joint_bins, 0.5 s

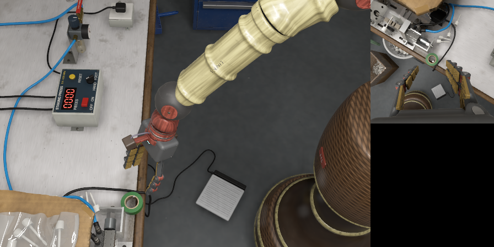R joints -6 32 22 88 -154 -21 -50, 725 114 896, 30 18 -94, 55 -84 1, 80. Torso joints 241. Camera 638 561 1849, -2 -54 -84, -100 0 3

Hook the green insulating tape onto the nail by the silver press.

done
